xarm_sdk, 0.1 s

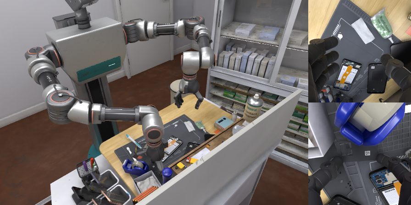R 686 -67 21, -1 0 -100, -97 23 1, 50, tips 0 -35 145, 23 103 129, 0 33 147, -23 103 129. L 586 223 149, 0 0 -100, 89 45 0, 64, tips 0 42 145, 23 -40 147, 0 -40 147, -23 -40 147. Base. Camera 1155 -382 792, -65 46 -60, 61 79 -6
right.set_servo_cartesian([686.2, -66.9, 21.1, 179.3, 0.0, -103.2])
right.set_gripper_position(340)
right.move_thumb(0.0, -35.1, 145.2)
right.move_index(23.0, 102.7, 128.9)
right.move_middle(0.0, 33.1, 146.7)
right.move_ring(-23.0, 102.7, 128.9)
left.set_servo_cartesian([586.2, 222.6, 148.8, -179.9, 0.0, 116.8])
left.set_gripper_position(434)
left.move_thumb(0.0, 42.1, 144.9)
left.move_index(23.0, -40.0, 146.7)
left.move_middle(0.0, -39.9, 146.7)
left.move_ring(-23.0, -40.0, 146.7)
base.move(0.0, 0.0, 0.0)

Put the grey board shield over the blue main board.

right.set_servo_cartesian([685.4, -67.6, 20.0, 179.2, 0.0, -103.2])
right.set_gripper_position(305)
right.move_thumb(0.0, -32.1, 145.2)
right.move_index(23.0, 101.8, 129.8)
right.move_middle(0.0, 29.0, 146.2)
right.move_ring(-23.0, 101.8, 129.8)
left.set_gripper_position(435)
left.move_thumb(0.0, 41.5, 145.3)
left.move_index(23.0, -40.9, 146.7)
left.move_middle(0.0, -40.9, 146.7)
left.move_ring(-23.0, -40.9, 146.7)
base.move(0.0, 0.1, 0.0)
